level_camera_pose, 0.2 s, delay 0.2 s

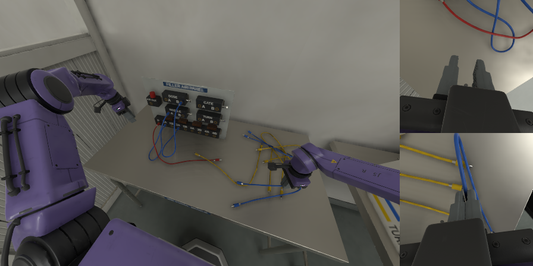R 368 567 241, 11 99 0, -1 0 -100, 5. L -368 468 566, 25 96 11, 43 0 -90, 25. Base. Head 20 46. Camera 690, 0 72 70, 100 0 0
R592642310511599500499500400005 L408617391525596511543500410025 B500500500 E500500

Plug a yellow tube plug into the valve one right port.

R599658298511599499498500400000 E499500
